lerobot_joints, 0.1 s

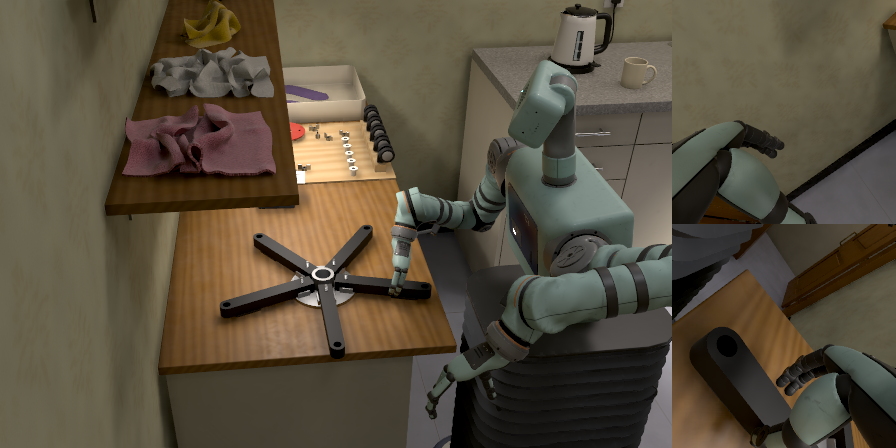R joints 4 33 -7 138 86 -103 -9, 336 -181 39, 19 -5 -98, 25 97 0, 45, tips 13 10 105, 18 67 106, 4 68 105. L joints 63 142 -57 125 -82 51 -172, 360 470 311, 0 0 -100, -98 -18 0, 81, tips 13 10 103, 18 -89 104, 3 -90 105. Torso joints 213. Base. Camera 629 1226 1123, -9 -84 -54, -99 10 0
{"right_j1.pos": 4.1, "right_j2.pos": 33.5, "right_j3.pos": -7.3, "right_j4.pos": 137.8, "right_j5.pos": 85.9, "right_j6.pos": -102.8, "right_j7.pos": -8.7, "right_grip.pos": 56, "right_thumb_x.pos": 13.0, "right_thumb_y.pos": 9.9, "right_thumb_z.pos": 104.7, "right_index_x.pos": 17.6, "right_index_y.pos": 67.4, "right_index_z.pos": 105.6, "right_middle_x.pos": 3.7, "right_middle_y.pos": 67.6, "right_middle_z.pos": 105.4, "left_j1.pos": 62.7, "left_j2.pos": 141.8, "left_j3.pos": -56.8, "left_j4.pos": 124.9, "left_j5.pos": -81.6, "left_j6.pos": 50.9, "left_j7.pos": -172.3, "left_grip.pos": 100, "left_thumb_x.pos": 12.7, "left_thumb_y.pos": 10.4, "left_thumb_z.pos": 103.3, "left_index_x.pos": 17.8, "left_index_y.pos": -89.1, "left_index_z.pos": 104.3, "left_middle_x.pos": 3.4, "left_middle_y.pos": -89.5, "left_middle_z.pos": 105.2, "t1.pos": 212.8, "forward.pos": 0.0, "left.pos": 0.0, "turn_left.pos": 0.0}

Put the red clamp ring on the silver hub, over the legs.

{"right_j1.pos": 4.4, "right_j2.pos": 33.9, "right_j3.pos": -7.3, "right_j4.pos": 138.1, "right_j5.pos": 86.3, "right_j6.pos": -103.0, "right_j7.pos": -8.0, "right_grip.pos": 55, "right_thumb_x.pos": 12.9, "right_thumb_y.pos": 10.9, "right_thumb_z.pos": 104.7, "right_index_x.pos": 17.5, "right_index_y.pos": 67.6, "right_index_z.pos": 105.7, "right_middle_x.pos": 3.7, "right_middle_y.pos": 67.7, "right_middle_z.pos": 105.4, "left_j1.pos": 62.7, "left_j2.pos": 141.8, "left_j3.pos": -56.8, "left_j4.pos": 124.9, "left_j5.pos": -81.6, "left_j6.pos": 50.9, "left_j7.pos": -172.3, "left_grip.pos": 100, "left_thumb_x.pos": 12.7, "left_thumb_y.pos": 10.3, "left_thumb_z.pos": 103.3, "left_index_x.pos": 17.8, "left_index_y.pos": -89.0, "left_index_z.pos": 104.3, "left_middle_x.pos": 3.4, "left_middle_y.pos": -89.5, "left_middle_z.pos": 105.3, "t1.pos": 212.8, "forward.pos": 0.0, "left.pos": 0.1, "turn_left.pos": 0.0}
